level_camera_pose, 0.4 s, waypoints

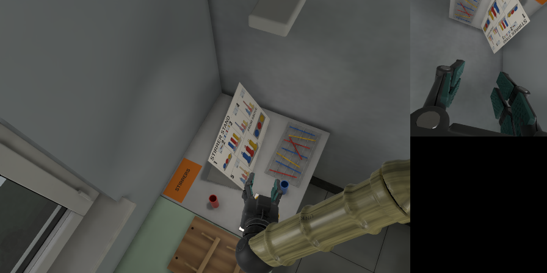R 42 866 279, 14 55 82, -95 -15 26, 56. Base. Camera 1467, -12 88 45, 99 13 0
R511716320514555582405485526056 B500500500

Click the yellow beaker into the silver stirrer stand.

R504723318490582556403481511056
